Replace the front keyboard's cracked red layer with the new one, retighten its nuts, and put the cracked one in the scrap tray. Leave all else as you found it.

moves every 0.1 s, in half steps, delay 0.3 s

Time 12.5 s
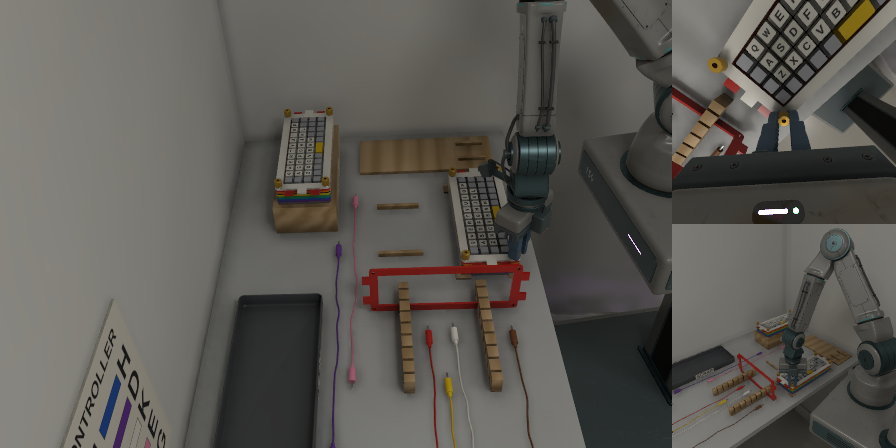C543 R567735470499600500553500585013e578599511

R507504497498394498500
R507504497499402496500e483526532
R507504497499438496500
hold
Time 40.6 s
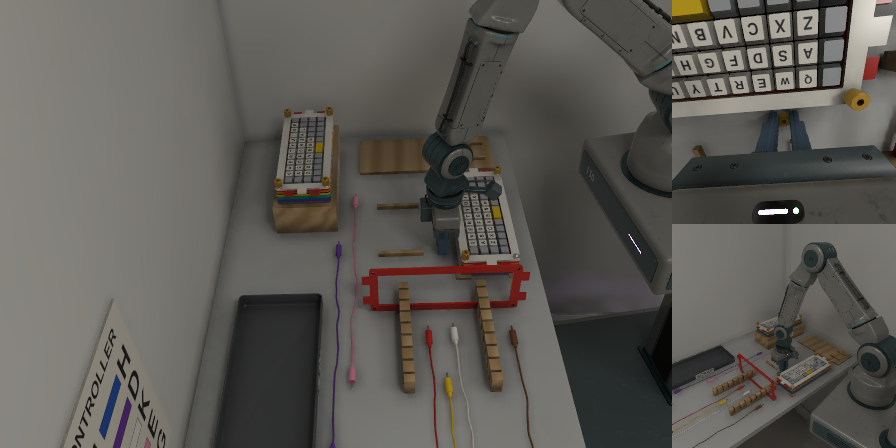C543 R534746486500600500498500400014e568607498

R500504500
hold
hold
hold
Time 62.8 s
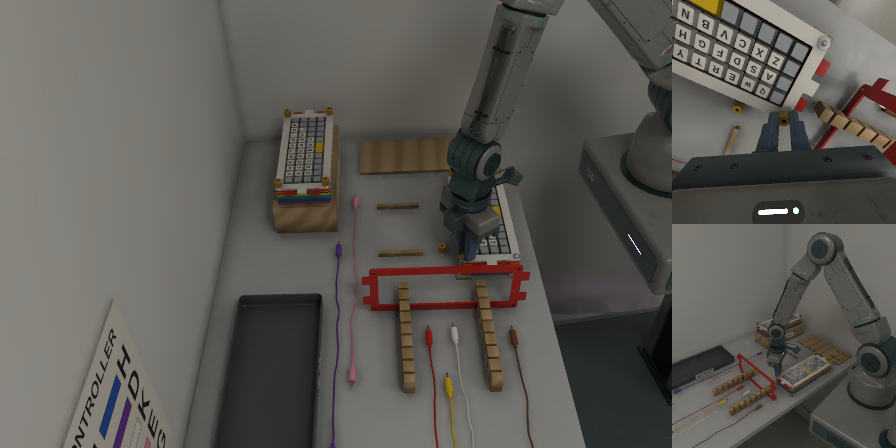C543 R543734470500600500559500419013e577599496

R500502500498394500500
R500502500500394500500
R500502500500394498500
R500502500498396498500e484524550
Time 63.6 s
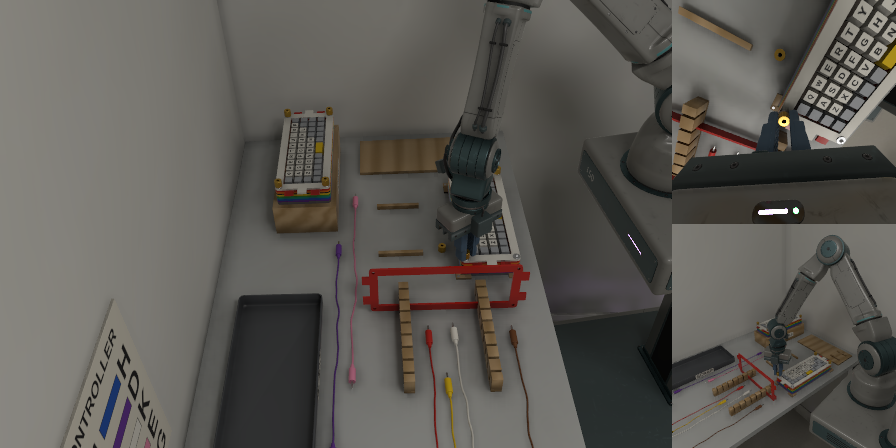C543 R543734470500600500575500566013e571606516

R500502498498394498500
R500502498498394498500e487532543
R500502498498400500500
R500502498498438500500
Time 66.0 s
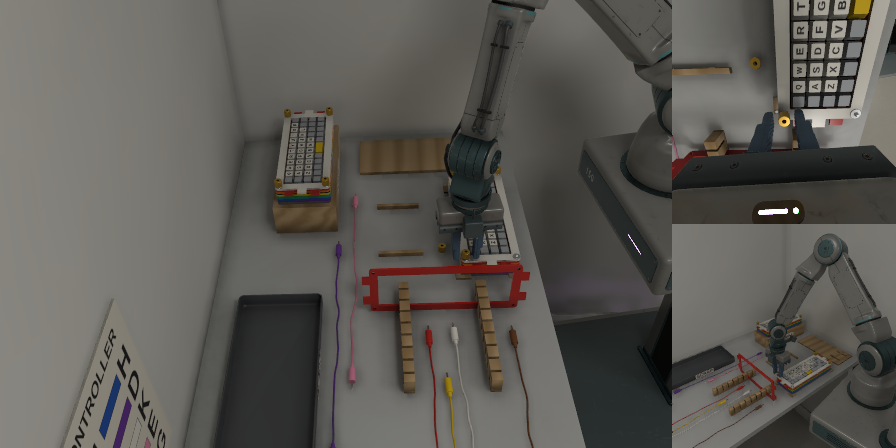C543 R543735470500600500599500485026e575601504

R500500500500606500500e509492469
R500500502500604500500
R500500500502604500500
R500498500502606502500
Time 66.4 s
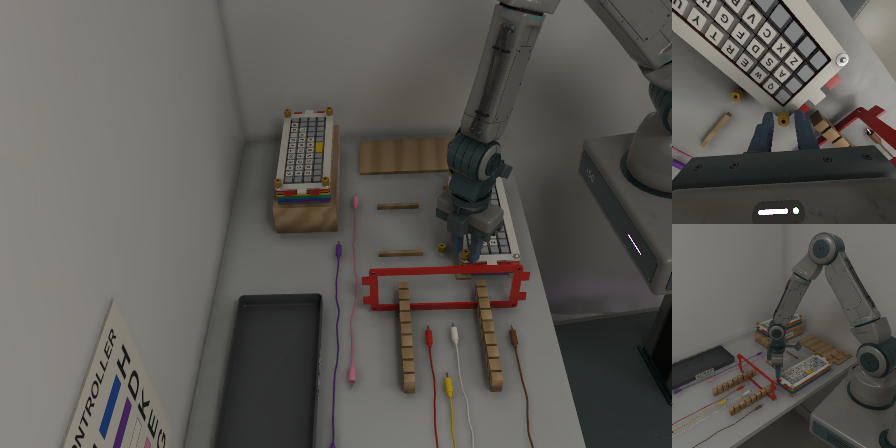C543 R543734470500600500559500419026e577599495

R500498500500606502500
R500500500500606500500
R500500500500606500500
R500500500500604502500
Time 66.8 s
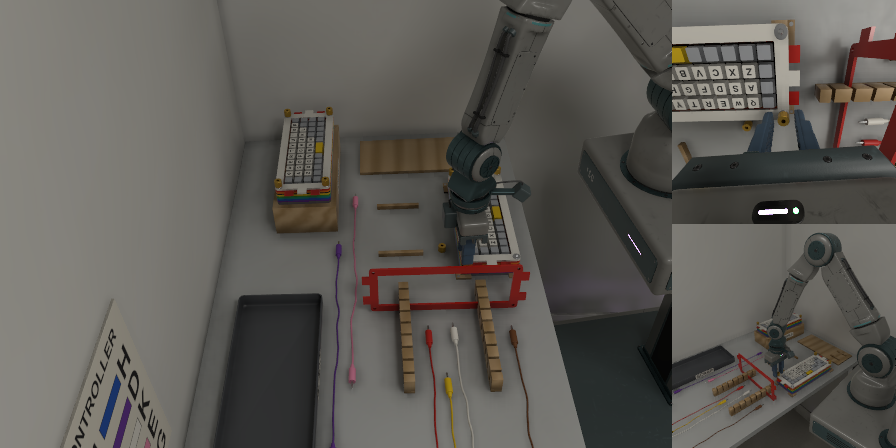C543 R543734470500600500484500401026e580597487

R500500500500604502500
R500500500500604500500e506500473
R500500500500606500500
R500500502500606502500
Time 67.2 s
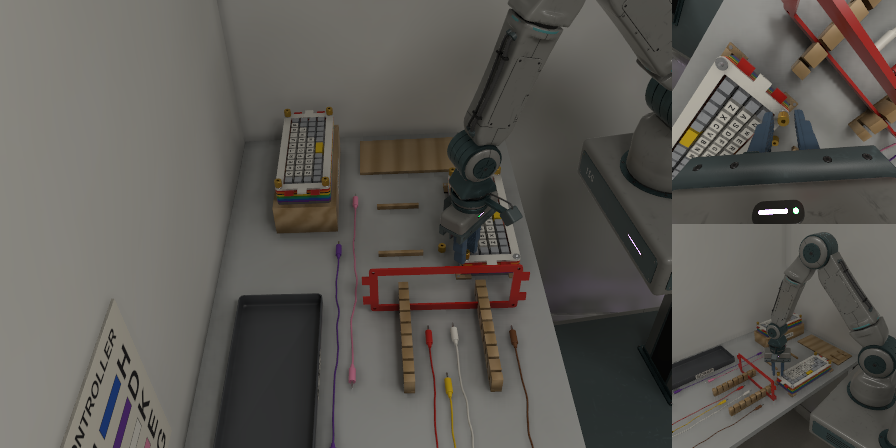C543 R543735470500600500419500441026e582597479

R502500500500606502500
R500500500500604500500
R500500500500604500500
R500500500500606502500
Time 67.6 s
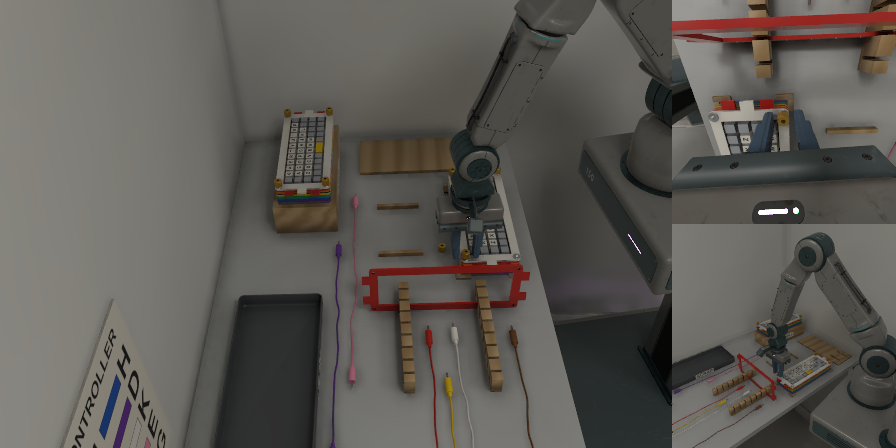C543 R544735470500600500401500516026e584597473

R500500500500606502500
R500500500500604500500e511508465
R500500500500598500500
R500500500500562502500
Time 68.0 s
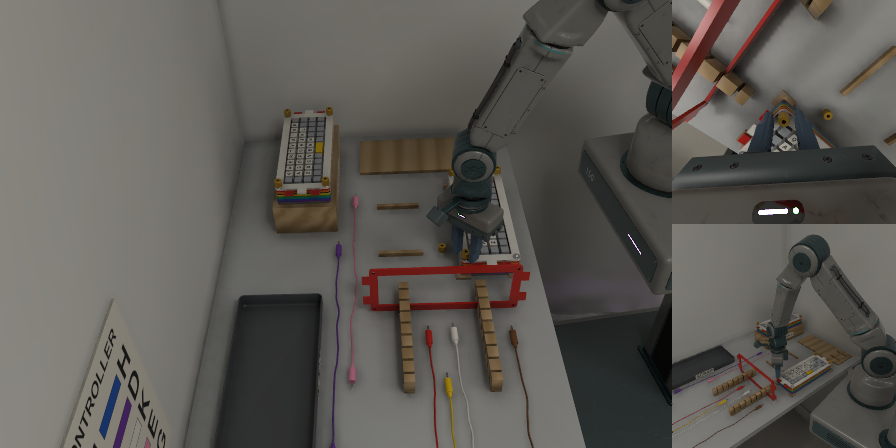C543 R544735470500600500442500581026e586599464

hold
R500500502500502500500
hold
R500500500500498500474
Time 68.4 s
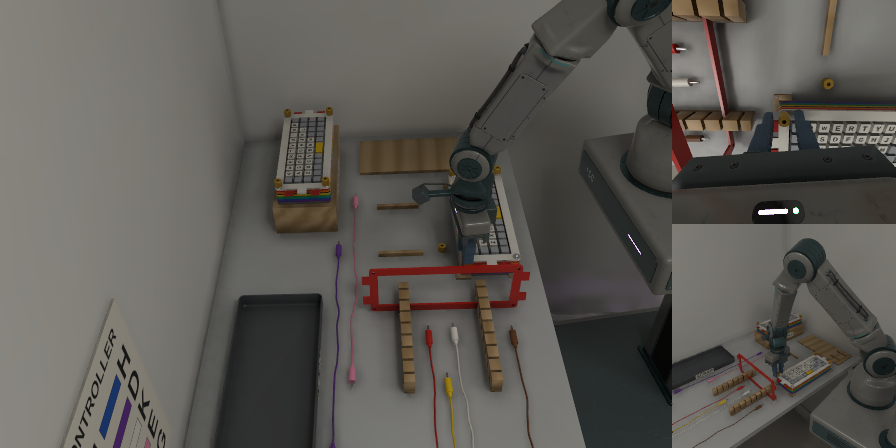C543 R544735470500600500493500600026e587600460

R500500500500494500500
R500500500500482500500
R500500500500448498500
R500500500500414498500
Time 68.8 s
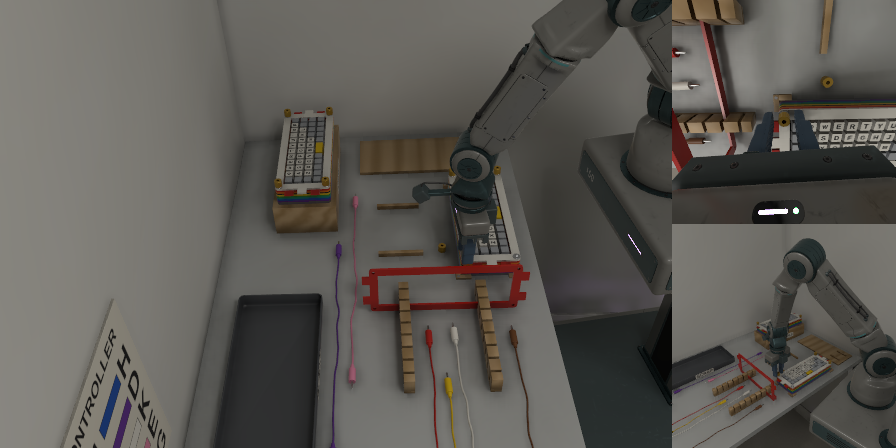C543 R544735470500600500494500600014e587600460

R500500500500398500500
R500500500500394500500
R500500502500394498500
R500500502500394498500
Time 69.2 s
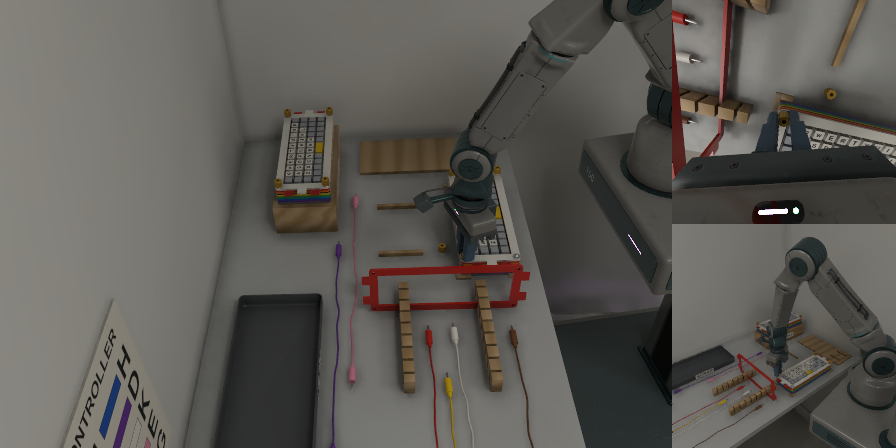C543 R544735470500600500450500587014e586599466

R500500502500394500500
R500500502500396500500
R500500502502396498500
R500500502500394498500e488498539
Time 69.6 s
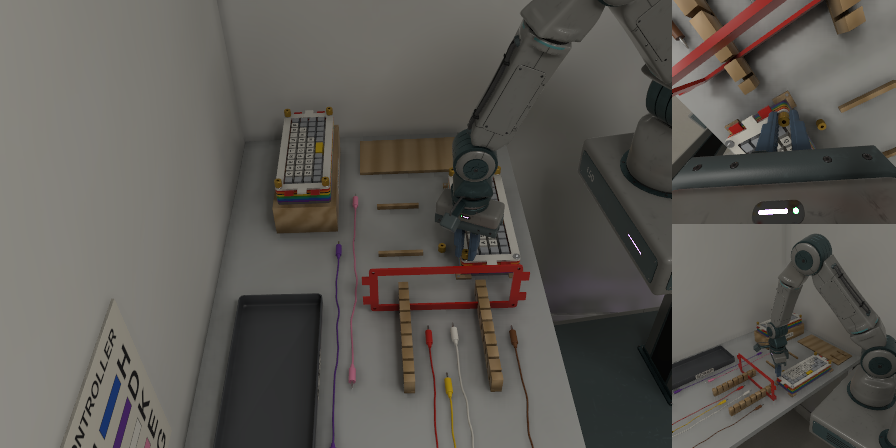C543 R544735470500600500406500535014e584598471

R500500502500394498500
R500500502500394500500
R498500502500394500500
R498500500500396498500
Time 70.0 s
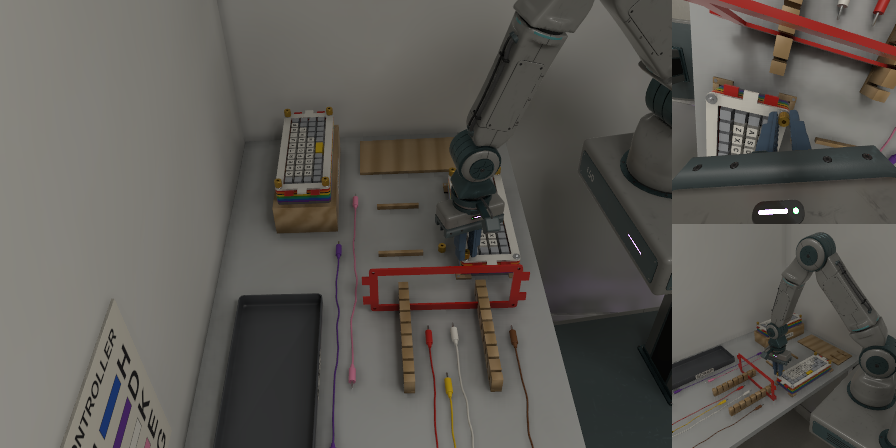C543 R544735470500600500413500450014e581597481

R498500500500396500500
R498500500500394500500
R498500500500394500500
R498500500500394500500e487506543
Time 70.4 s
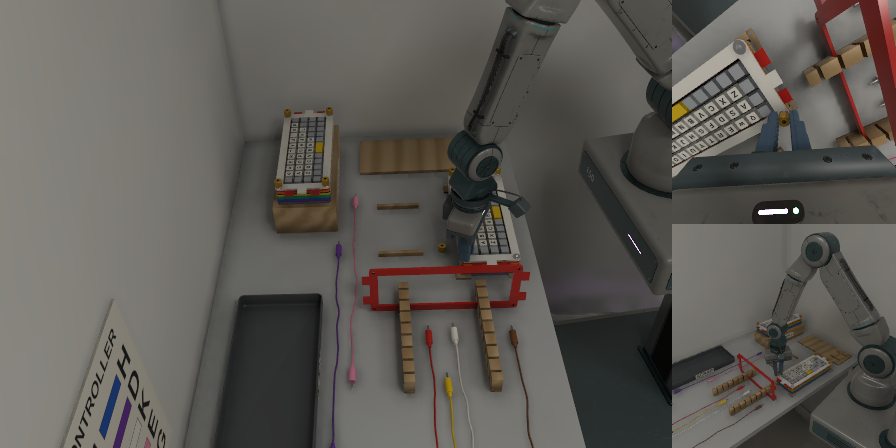C543 R544734470500600500474500403014e579597488

R498500500500394500500
R498500500500394498500
R500500500500396498500
R500500500500396500500
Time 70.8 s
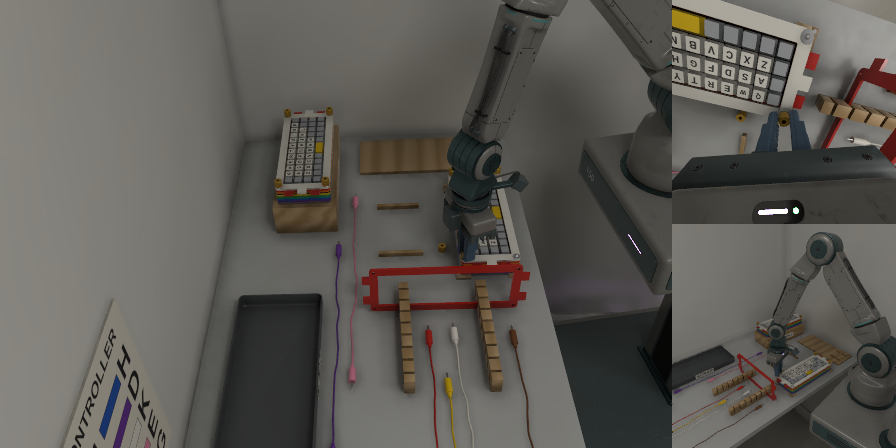C543 R543734470500600500550500414014e577599497

R500500500498394500500
R500500500498394498500
R500500498500394498500
R500500498500394500500
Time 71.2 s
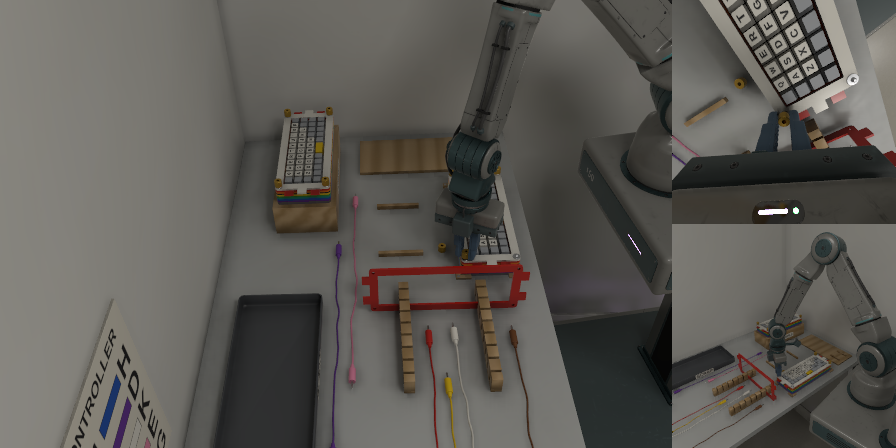C543 R543734470500600500597500474014e575601505

R500500498498394500500
R500500498498394498500e486526551
R502500498498394498500
R502502500498394498500
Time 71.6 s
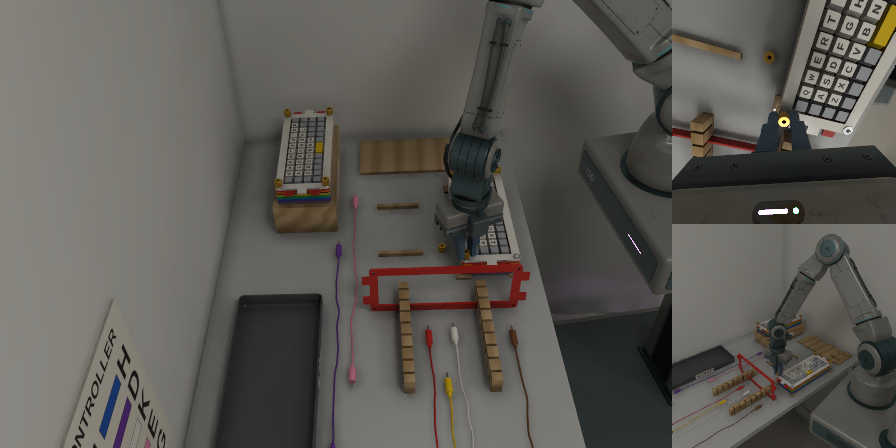C543 R543734470500600500586500550014e572604513

R502502500498394500500
R502500500498394500500
R502500498500394500500
R502500500500402498500e491530535
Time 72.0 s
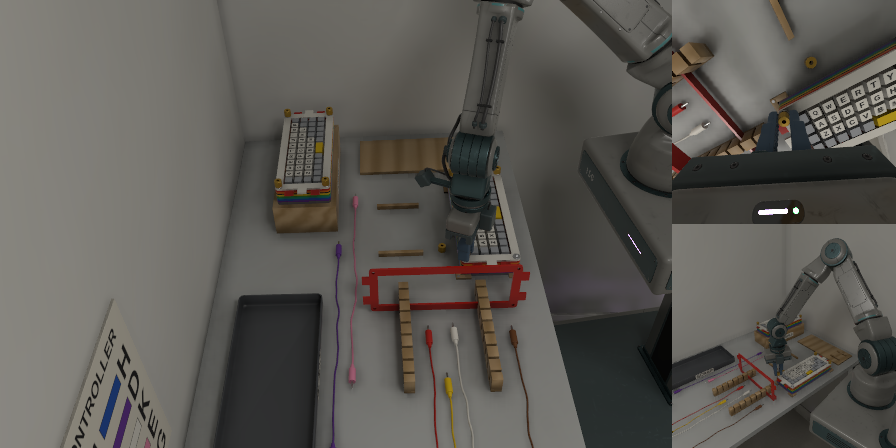C543 R543734470500600500525500597014e570610523

R502500500500438498500
hold
R502500500500496500500
hold
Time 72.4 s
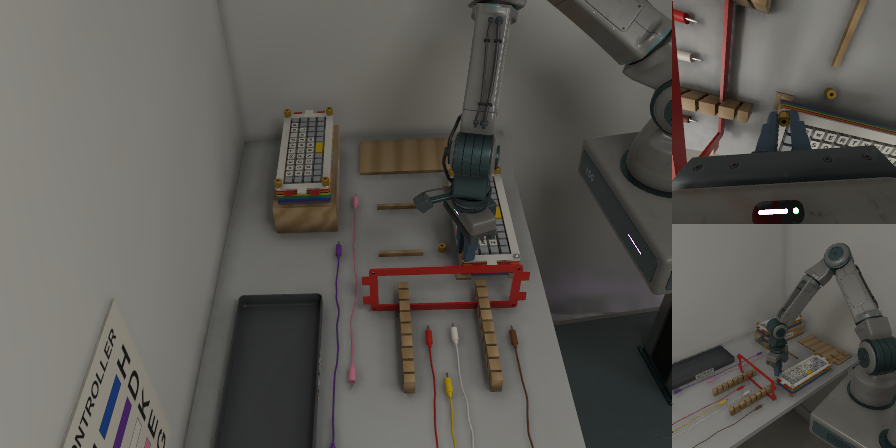C543 R543734470500600500455500589014e568615529

hold
R500498500
R500496500
hold
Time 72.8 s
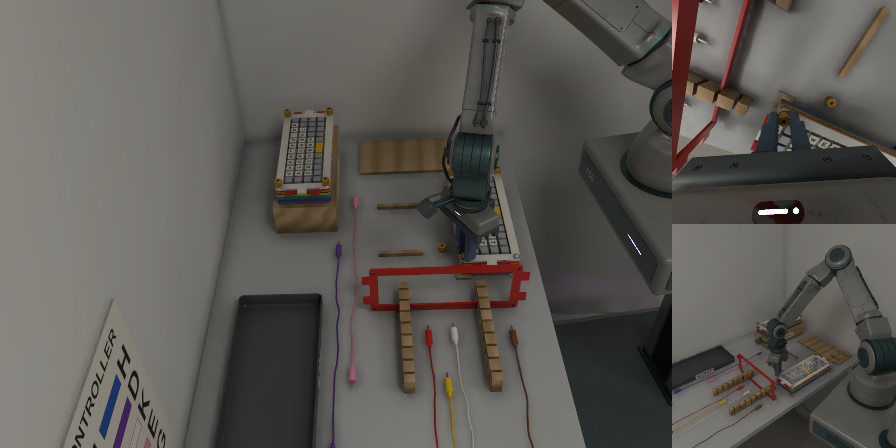C543 R543734470500600500451500587014e568615529

hold
hold
R500486500500520500500
R500474500500542500500
R498478502500566500500
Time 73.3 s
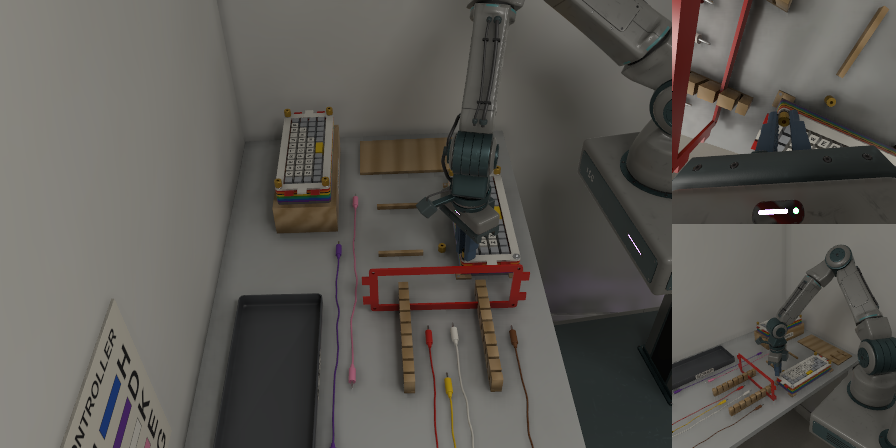C543 R543733470500600500451500587014e569615529

R493490503500584500500
R489498504500596500500
R489500504502602500500e507480469
R489498506502604500500e507480469
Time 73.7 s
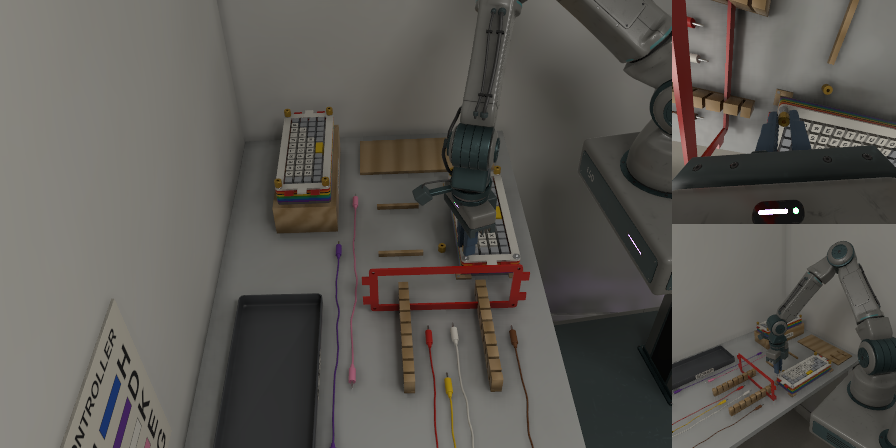C543 R542729471500600500486500599014e572609526

R489498506502606502500e507480467
R489500506502606502500e510480463
R491500505500604500500
R489498504500604500500
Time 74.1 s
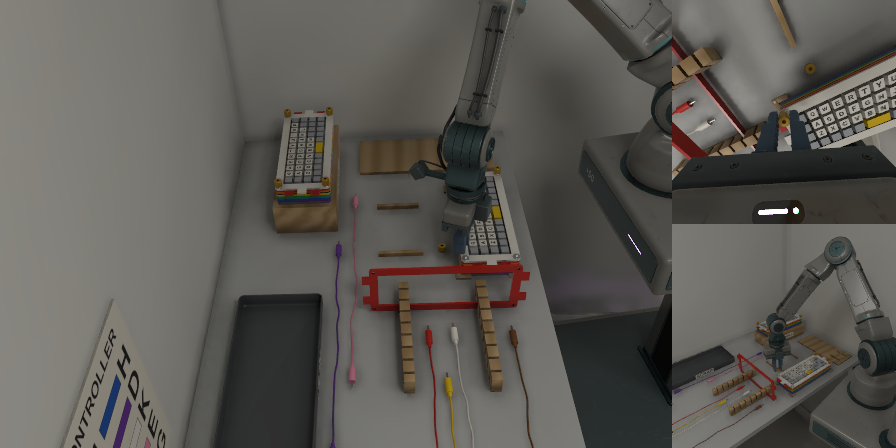C543 R540729472500600500557500582014e574605519

R489498506502606500500
R489500504502606500500
R489500504500604500500
R491498507500604500500
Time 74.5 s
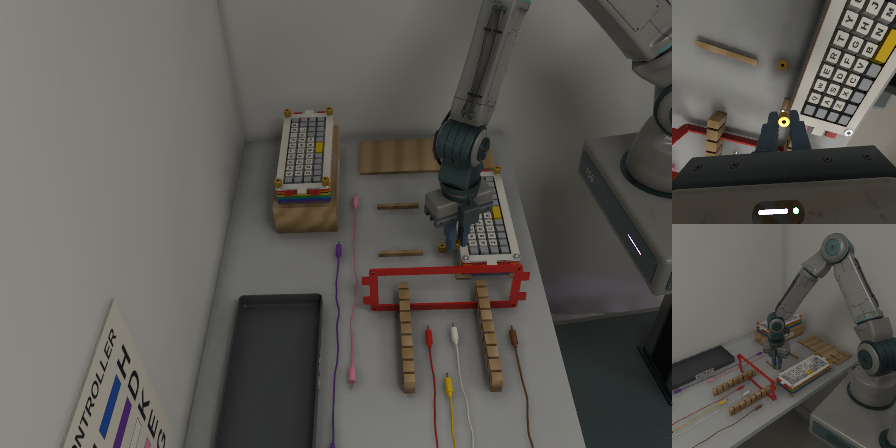C543 R538729473500600500598500518014e576601511

R491500507502606502500
R491508505502606502500
R491520503500602500500
R493546503500594500500
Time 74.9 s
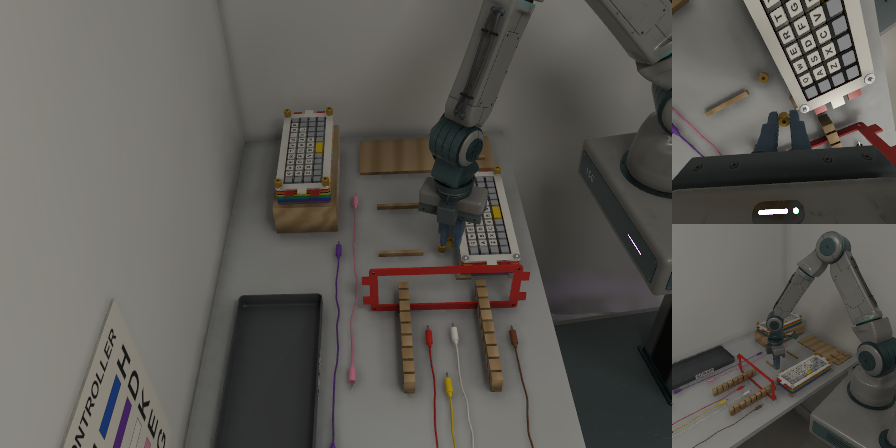C543 R536729474500600500582500443014e577599503

R495568503500584500500
R500562502500562502500
R500544502502538502500
R502528500502516500500
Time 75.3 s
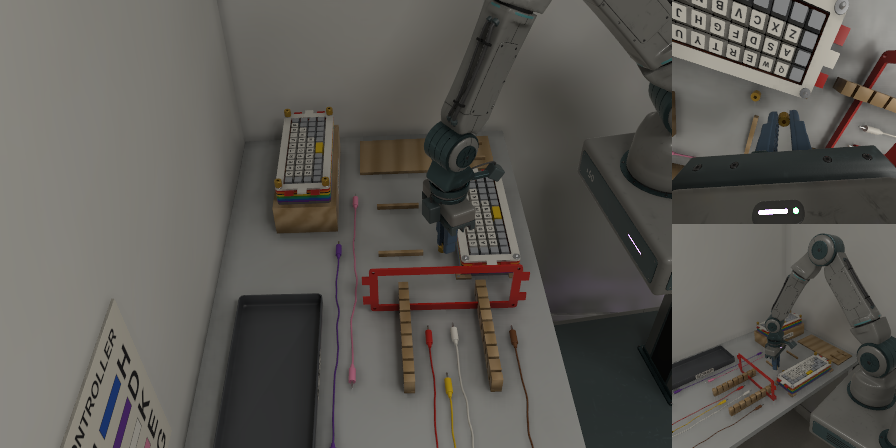C543 R535737474500600500523500403014e572603494

R500520498500504500500
R500510500
hold
hold
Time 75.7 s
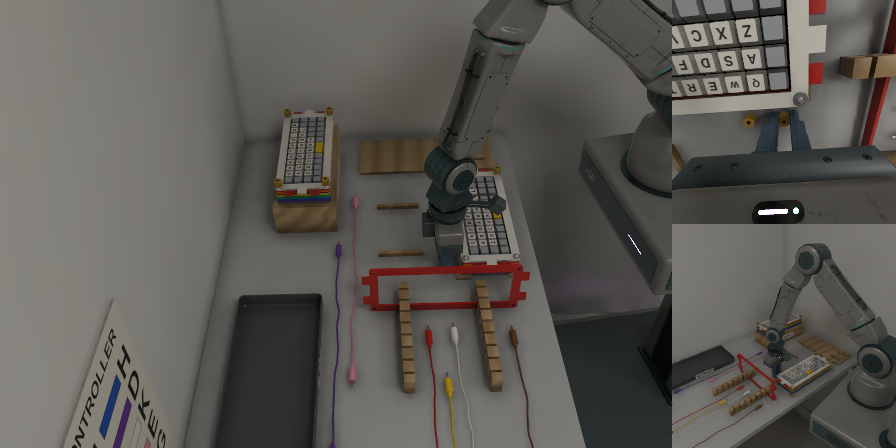C543 R535746474500600500499500400014e568607489

R500506500500500498512
hold
R500502500500500500500
hold
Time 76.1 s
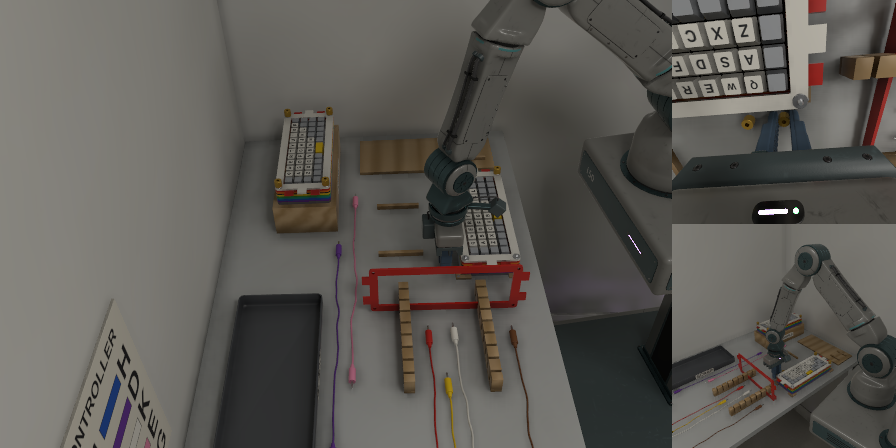C543 R535746474500600500499500400014e568607490

hold
hold
R500480500500514500500
R500456500500530500500e527470506
